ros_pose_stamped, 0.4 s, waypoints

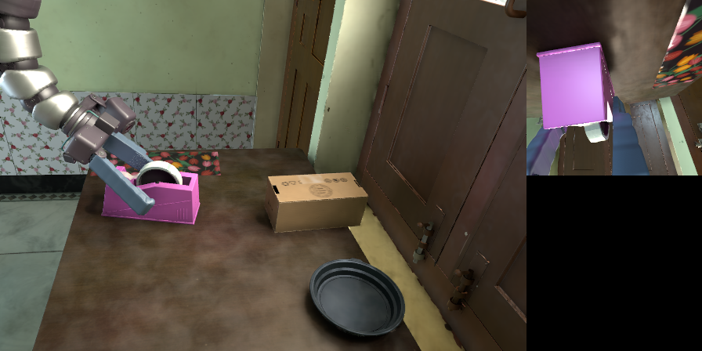R 544 92 57, 74 -35 -58, 43 90 -1, 95. Camera 423 -595 516, 39 75 -53, 91 -40 10
pose: {position: {x: 0.5440, y: 0.0924, z: 0.0574}, orientation: {x: 0.193, y: 0.866, z: -0.104, w: 0.449}}
gripper: {position: 0.0951}

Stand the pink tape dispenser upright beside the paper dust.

pose: {position: {x: 0.5420, y: 0.1057, z: 0.0916}, orientation: {x: 0.193, y: 0.866, z: -0.105, w: 0.449}}
gripper: {position: 0.1142}
